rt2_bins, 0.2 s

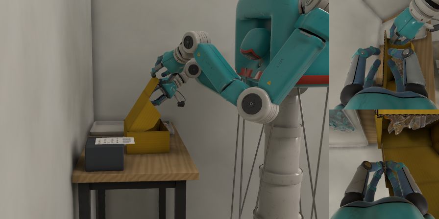R 447 -223 142, 82 11 -57, 35 69 63, 4, tips 0 -8 122, 7 0 123, 0 9 121, -7 0 122. L 412 -124 255, 44 -73 -53, -86 -51 -2, 26, tips 0 20 123, 20 0 123, 0 -20 123, -20 0 123. Base. Camera 605 1237 368, -15 -97 -17, -99 15 1

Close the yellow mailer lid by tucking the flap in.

0 128 128 128 128 128 128 255 128 128 128 128 128 128 128 128 128 128 128 128 136 128 117 129 132 133 216 128 126 128 126 128 128 128 131 128 130 128 128 128 128 128
